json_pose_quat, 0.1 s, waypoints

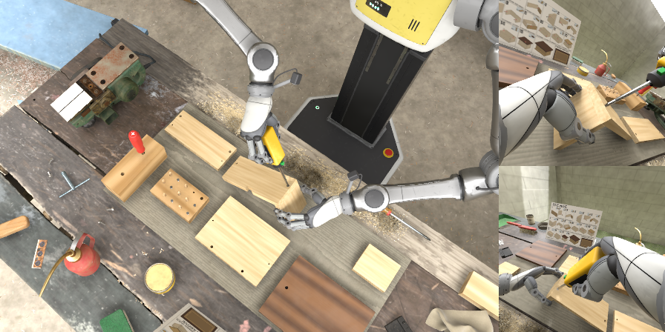R 573 -50 1047, 4 49 -87, 99 7 8, 35, tips 14 25 133, 27 76 135, 7 77 135, -11 46 60. L 597 42 884, 5 -90 -44, -100 -5 -2, 84, tips 10 1 134, 26 -99 136, 7 -100 135, -11 -100 131. Base. Camera 999 182 2055, -33 -23 -92, -61 79 2
{"right": {"position": [0.573, -0.050, 1.047], "rotation": [0.157, -0.651, -0.715, -0.201], "gripper": 0.035, "thumb": [0.014, 0.025, 0.133], "index": [0.027, 0.076, 0.135], "middle": [0.007, 0.077, 0.135], "ring": [-0.011, 0.046, 0.060]}, "left": {"position": [0.597, 0.042, 0.884], "rotation": [0.358, 0.612, -0.588, 0.389], "gripper": 0.084, "thumb": [0.010, 0.001, 0.134], "index": [0.026, -0.099, 0.136], "middle": [0.007, -0.100, 0.135], "ring": [-0.011, -0.100, 0.131]}, "base": [0.000, 0.000, 0.000]}

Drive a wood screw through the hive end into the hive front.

{"right": {"position": [0.572, -0.059, 1.063], "rotation": [0.159, -0.658, -0.711, -0.190], "gripper": 0.020, "thumb": [0.019, 0.068, 0.116], "index": [0.023, 0.052, 0.127], "middle": [0.005, 0.055, 0.126], "ring": [-0.011, 0.046, 0.061]}, "left": {"position": [0.598, 0.041, 0.884], "rotation": [0.353, 0.611, -0.589, 0.394], "gripper": 0.069, "thumb": [0.006, -0.047, 0.128], "index": [0.025, -0.073, 0.135], "middle": [0.006, -0.086, 0.134], "ring": [-0.011, -0.092, 0.132]}, "base": [0.000, 0.001, -0.001]}
